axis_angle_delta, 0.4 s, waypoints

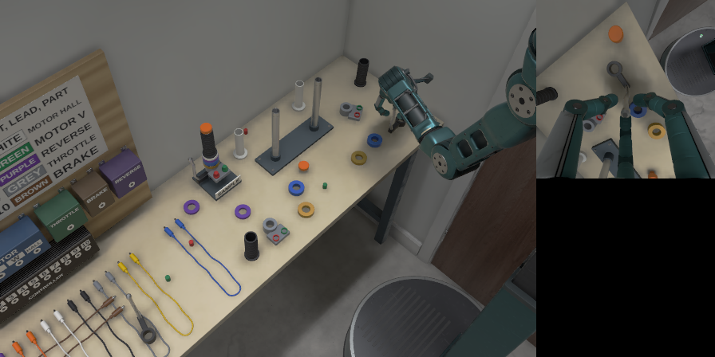R 472 -223 112, 0 -19 -98, -46 87 -17, 27, tips 0 -22 153, 19 11 153, -19 11 153. Base. Camera -72 805 1338, 42 -39 -82, -69 -72 -1

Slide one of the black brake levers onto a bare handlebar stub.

position: 0.0 -0.1 -0.7; rotation: -0.56 -0.82 0.12 0.2; gripper: 1.0; thumb: 0.0 1.0 0.0; index: -0.8 -0.5 0.0; middle: 0.8 -0.5 0.0
